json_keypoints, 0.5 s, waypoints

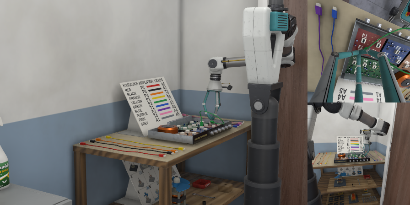R 486 -530 902, 3 9 -100, 18 98 9, 0, tips 0 -4 199, 6 3 200, -6 3 199. Base. Camera -606 1649 1345, 55 -82 -15, -83 -56 0
{"arm": {"points": [483.2, -540.6, 1021.5, 484.6, -540.2, 901.1, 488.3, -520.6, 902.9], "thumb": [0.0, -4.3, 199.3], "index": [5.5, 3.1, 199.9], "middle": [-5.8, 3.4, 199.4]}, "base": [0.0, 0.0, 0.000]}

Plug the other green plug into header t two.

{"arm": {"points": [471.0, -515.2, 1038.3, 488.1, -545.3, 921.4, 480.8, -503.6, 917.3], "thumb": [0.0, -17.7, 200.1], "index": [15.2, 9.1, 199.6], "middle": [-14.8, 8.4, 199.5]}}
